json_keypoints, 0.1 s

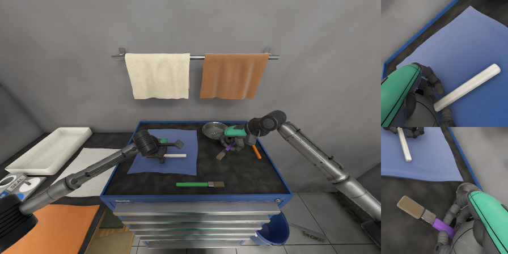R 482 -167 164, 1 0 -100, 70 71 1, 3, tips 18 33 106, 18 58 108, 6 44 65, -10 42 57, -22 42 52. L 482 120 110, 1 -1 -100, -100 1 -1, 12, tips 17 -28 107, 18 -67 108, 6 -43 74, -10 -40 65, -22 -39 59. Base. Head 0 36. Camera 100 0 579, 79 0 -61, 0 -100 0
{"right": {"points": [481.3, -167.5, 284.1, 473.9, -175.4, 164.0, 490.0, -159.0, 164.2], "thumb": [17.6, 33.3, 106.2], "index": [18.3, 58.2, 107.8], "middle": [6.3, 44.3, 64.6], "ring": [-10.4, 41.8, 57.3], "little": [-21.6, 41.6, 52.1]}, "left": {"points": [480.8, 121.3, 230.5, 465.5, 120.2, 110.3, 498.0, 120.0, 110.6], "thumb": [17.1, -27.6, 106.6], "index": [17.7, -67.1, 108.2], "middle": [6.2, -43.2, 73.8], "ring": [-9.7, -40.4, 65.5], "little": [-21.8, -39.4, 59.0]}, "base": [0.0, 0.0, 0.000], "head": [-0.001, 0.629]}

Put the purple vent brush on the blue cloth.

{"right": {"points": [481.3, -167.5, 284.1, 474.8, -174.4, 164.1, 489.0, -160.0, 164.2], "thumb": [17.5, 35.4, 104.8], "index": [19.2, 53.3, 105.0], "middle": [6.3, 44.5, 65.3], "ring": [-10.7, 42.1, 57.0], "little": [-21.1, 41.5, 52.0]}, "left": {"points": [480.9, 121.3, 233.1, 464.9, 120.2, 113.0, 498.9, 120.0, 113.3], "thumb": [17.1, -25.6, 106.6], "index": [16.7, -68.1, 108.2], "middle": [6.2, -43.8, 73.2], "ring": [-9.7, -40.1, 65.9], "little": [-20.8, -39.4, 60.0]}, "base": [0.2, 0.0, 0.000], "head": [-0.003, 0.629]}
